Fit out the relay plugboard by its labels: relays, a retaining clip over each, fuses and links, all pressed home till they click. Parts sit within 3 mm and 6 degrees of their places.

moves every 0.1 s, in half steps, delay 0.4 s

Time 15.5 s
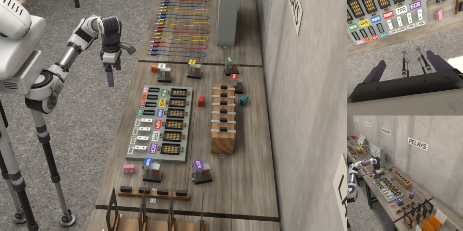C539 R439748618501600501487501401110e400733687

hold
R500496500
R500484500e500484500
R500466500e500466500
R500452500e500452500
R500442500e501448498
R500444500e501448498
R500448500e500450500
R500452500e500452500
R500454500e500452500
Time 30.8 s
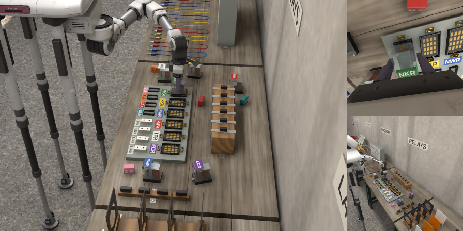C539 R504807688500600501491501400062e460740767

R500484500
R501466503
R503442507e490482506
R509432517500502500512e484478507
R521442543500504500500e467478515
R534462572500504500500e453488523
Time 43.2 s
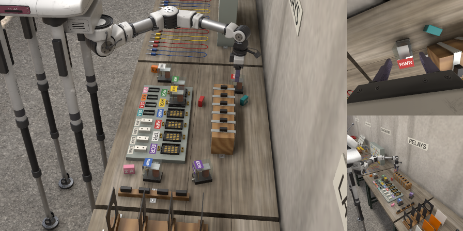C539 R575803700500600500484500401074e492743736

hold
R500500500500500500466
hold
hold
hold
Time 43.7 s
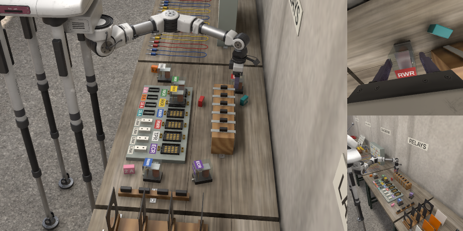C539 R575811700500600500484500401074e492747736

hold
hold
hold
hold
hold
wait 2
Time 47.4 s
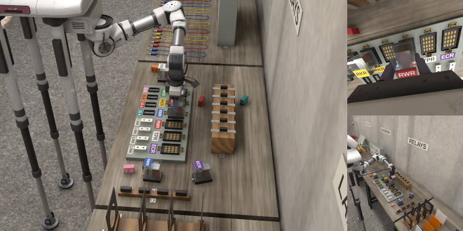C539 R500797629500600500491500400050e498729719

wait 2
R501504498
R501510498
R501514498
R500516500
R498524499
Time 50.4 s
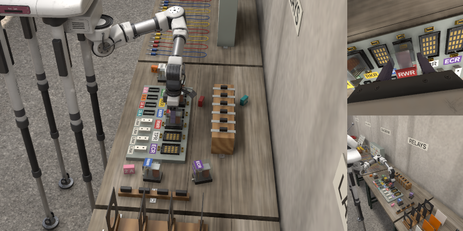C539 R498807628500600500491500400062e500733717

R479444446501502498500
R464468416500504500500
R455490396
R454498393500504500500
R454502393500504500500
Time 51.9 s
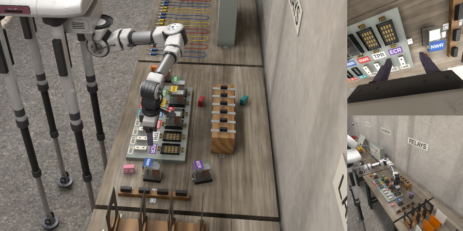C539 R477792576500600500485500401074e500728665

hold
B501497500
B502490500
B505480500
B507471500
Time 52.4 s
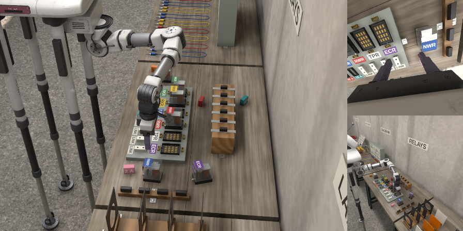C539 R475792572500600500485500401074e498728659

B509466500
B509466500
B507471500
B505480500
B502490500
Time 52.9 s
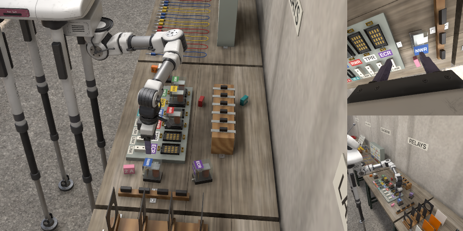C539 R477792564500600500485500401074e499728653

hold
hold
hold
hold
hold
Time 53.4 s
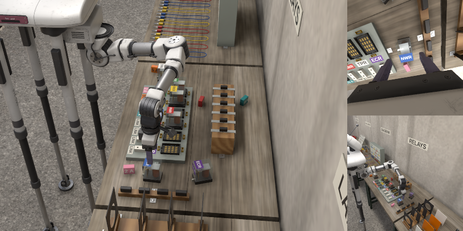C539 R478792552500600500484500401074e501728640

hold
R499512502
R499522502
R499528502
R500522500
R500514500
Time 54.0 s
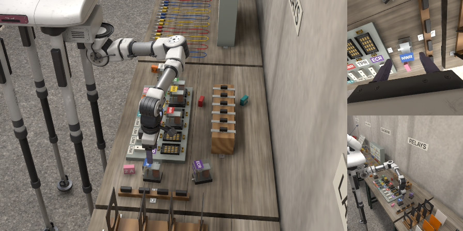C539 R478792553500600500485500401074e501728640

hold
hold
hold
hold
R499516497
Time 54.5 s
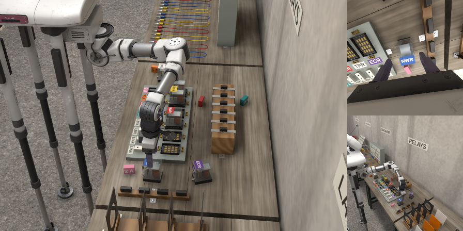C539 R478797553500600500484500401074e502731640

R496532495
R496552495
R498560499
R499556502
R499542502
R498522499
hold
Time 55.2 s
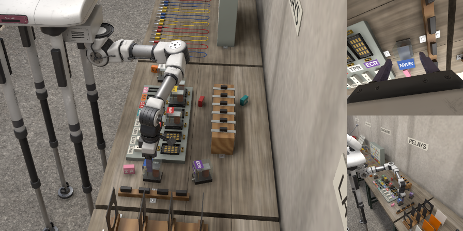C539 R478805552500600500485500401074e502734639

hold
R500498500500500500466
R500500500
hold
hold
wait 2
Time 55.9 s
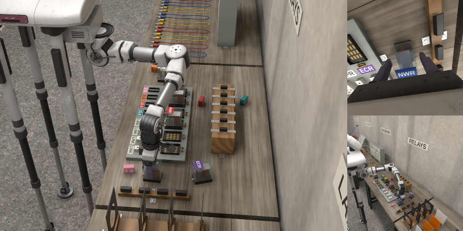C539 R478812552500600500485500401074e502738638

hold
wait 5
R501482503
R504462509
R509440528
R513432552
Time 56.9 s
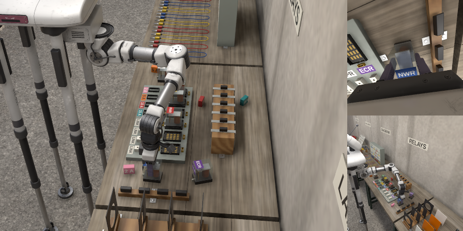C539 R478812552500600500485500401050e502738638

R519436581500498500500
R524446600
R528452610500498500500
R529454611500498500500
R529454611500496500500
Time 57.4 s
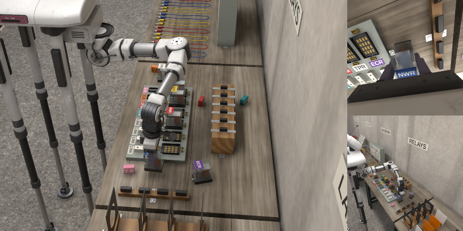C539 R479801560500600500485500401050e504733644

R527454611
R527454611
R527456611500498500500
R528460612500496500500
R529466615
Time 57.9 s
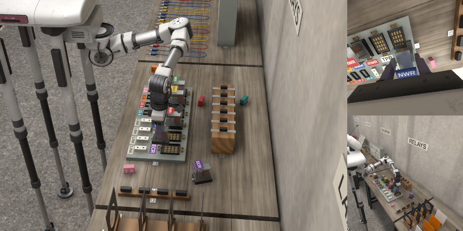C539 R486790587501600500487500401050e505725672

R530478618502498501500
R530490618502498501500
R530498618500496500500
R529508615
R524536600
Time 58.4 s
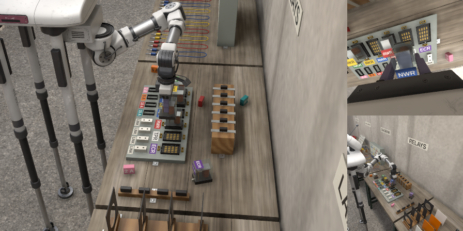C539 R492780615501600500489500401050e498721703

R517566580
R512584549502498501500
R506582525
R502564508
R499544502
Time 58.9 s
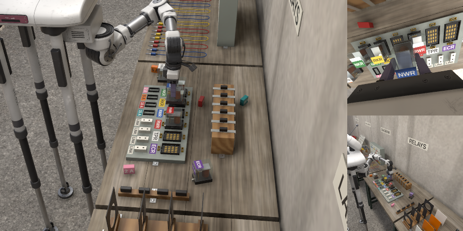C539 R499785643501600500491500400050e482728730

R499522502
R498506499
hold
hold
hold
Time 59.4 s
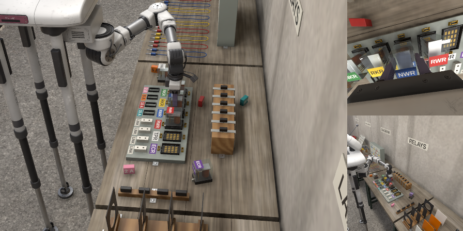C539 R500801648500600500492500400050e479737736

R499504502
R499512502
R499518502
R500518500
R499524502
R498530499
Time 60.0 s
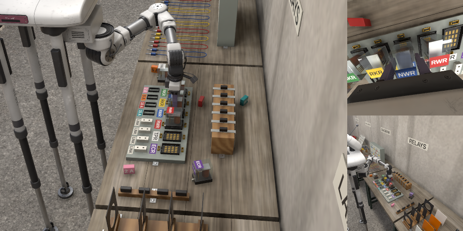C539 R500802648500600500492500400050e479738736

R498536499
R499542497
R498538499
R498534499
R498518499
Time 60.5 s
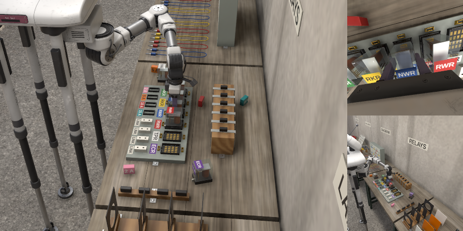C539 R500806648500600501492501400050e480740736

R498500499
R498494499
hold
hold
hold
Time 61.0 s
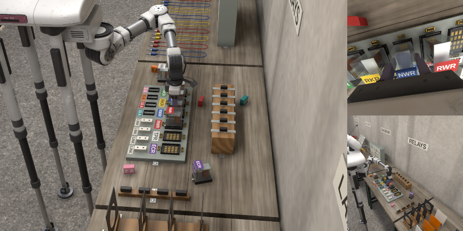C539 R500808648500600501492501400050e480740735

hold
R498496499497500501512
hold
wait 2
R500500500
hold
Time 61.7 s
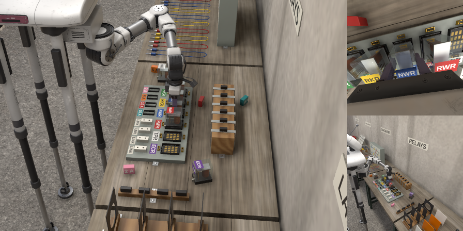C539 R500808648500600501492501400050e480740736

hold
hold
hold
R500480500
R500458500
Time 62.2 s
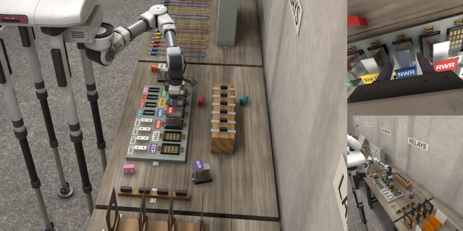C539 R500807648500600500492500400062e479740736

R500432504
R501420514502500501512
R498426546500502500500
R496446584
R492472611
R491488620
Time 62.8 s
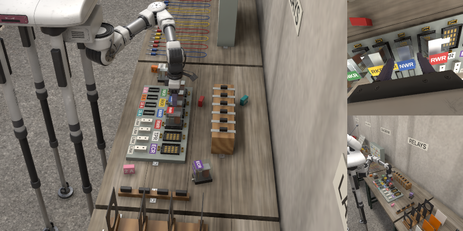C539 R500798648500600500492500400062e478737736

R490496622500502500500
R488496621
R481496621
R475498620
R470498620503502499500
